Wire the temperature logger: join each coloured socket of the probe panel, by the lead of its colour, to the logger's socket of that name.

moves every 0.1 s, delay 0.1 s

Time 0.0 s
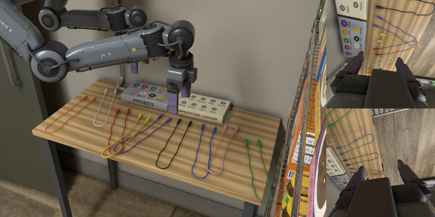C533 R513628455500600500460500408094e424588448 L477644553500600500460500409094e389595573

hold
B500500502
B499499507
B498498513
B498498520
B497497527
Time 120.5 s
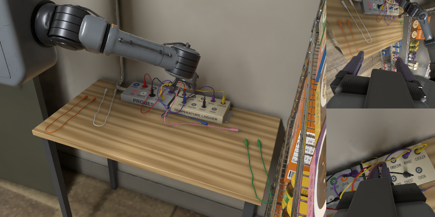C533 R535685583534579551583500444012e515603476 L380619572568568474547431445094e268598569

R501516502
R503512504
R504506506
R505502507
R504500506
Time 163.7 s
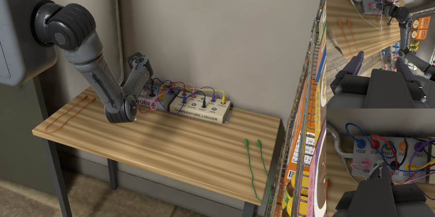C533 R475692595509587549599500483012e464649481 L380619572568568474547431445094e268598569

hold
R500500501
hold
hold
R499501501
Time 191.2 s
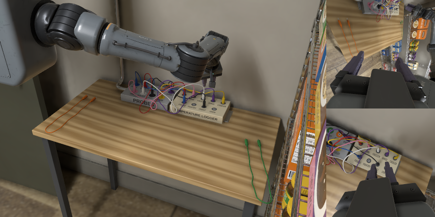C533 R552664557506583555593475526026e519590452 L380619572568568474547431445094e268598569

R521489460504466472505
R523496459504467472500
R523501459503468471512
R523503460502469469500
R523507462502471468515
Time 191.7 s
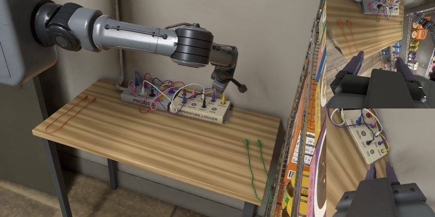C533 R564662535512574566536435567038e518571435 L380619572568568474547431445094e268598568

R523512465502472467500
R522518469501472466506
R521525473500473465500
R519530478499475465507
R517534481498476464500
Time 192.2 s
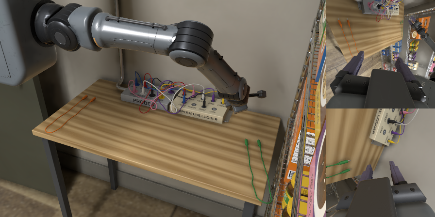C533 R576673519520563575456437564058e517574434 L380619572568568474547431445094e268598569

R516535482497477463506
R515536482496478462500
R514534484496480464500
R511531486496484469500
R510525488497489477500
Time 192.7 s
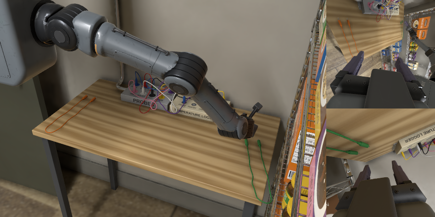C533 R584692509528552581408489539064e514598439 L380619572568568474548431445094e268598569

R509520490499494488500
R507513493500498496500
R503506497
hold
hold
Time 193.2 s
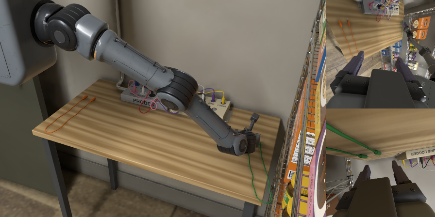C533 R586698506529550582406500533064e510609443 L380619572568568474547431445094e268598569

hold
R502507503500501500465
R505514506
R503519507500500500500e487531527
R502519503
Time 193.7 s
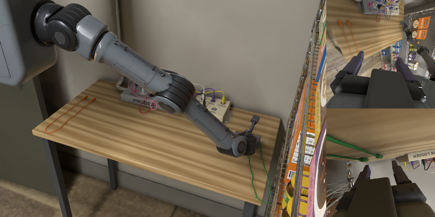C533 R588703508529550582406499534050e507617449 L380619572568568474548431445094e268598569

R500514501
R500508499
R501503499
hold
R500501500
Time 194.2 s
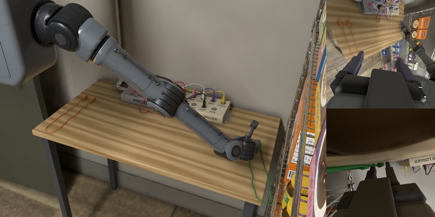C533 R588707508529550582406500534029e503624456 L380619572568568474547431445094e268598569

R500501500500500500471
hold
hold
hold
hold
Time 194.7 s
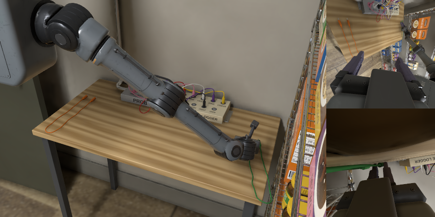C533 R588707508529550582406500534012e502624457 L380619572568568474547431445094e268598569

hold
hold
hold
R498489505500501503500
R496478507501503507500
R495470503502508514500
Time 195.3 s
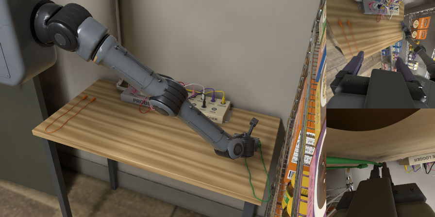C533 R587702510529551581407495536012e508616450 L380619572568568474548431445094e268598569

R492467504503512520500
R490464507503515525500
R487455513505519531500
R484446518505522535500
R480445522505524537500
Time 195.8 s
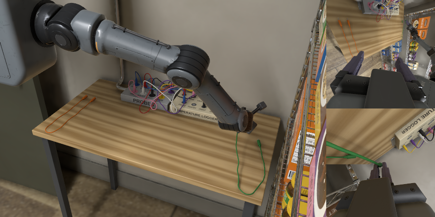C533 R581680515527559576438451561012e517582436 L380619572568568474547431445094e268598569

R476449527504526537500
R471457533504528536500
R467465538504529535500e498485494
R463477542503530534500e501502501
R462486545502530533500
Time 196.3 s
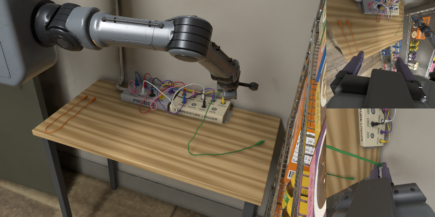C533 R565658533522570568518429568012e516568432 L380619572568568474547431445094e268598569

R462493545502531532500
R463497545502533532500
R463501545501534531500
R464507543501535530500
R469520538500536528500
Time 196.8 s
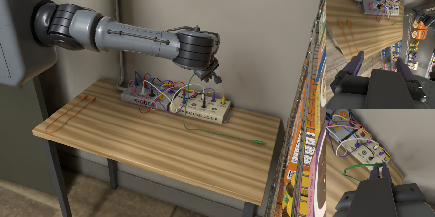C533 R544658558517580558586460531012e520581447 L380619572568568474548431445094e268598569

R476534531500536527500
R484546521500537526500
R493552511499533522500
R498550504499519513500
R500543500500507504500e494516511
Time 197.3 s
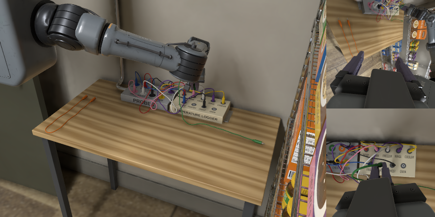C533 R537681568512587548597500476012e517599464 L380619572568568474548431445094e268598569

R500533499
R500522500
R500511499
hold
hold
